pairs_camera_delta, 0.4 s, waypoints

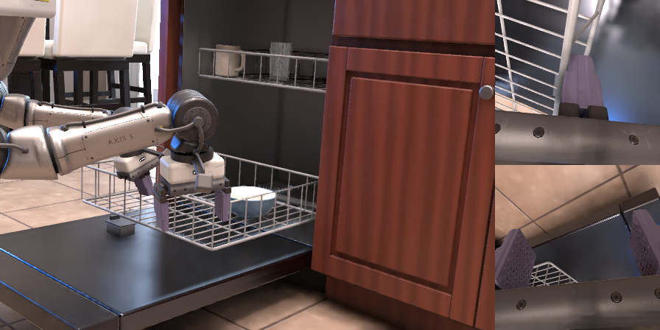R -92 85 1056, -2 95 32, -90 12 -42, 94. L -252 60 1559, 22 89 39, -64 43 -63, 0. Base. Camera 713, 6 -98 -21

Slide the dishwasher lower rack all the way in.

R: position x=+2 y=+0 z=+1 | L: position x=+60 y=-10 z=+66 rotation rx=+1.8 ry=+0.7 rz=-2.3 | base forward=+0 left=+0 turn_left=+0.0
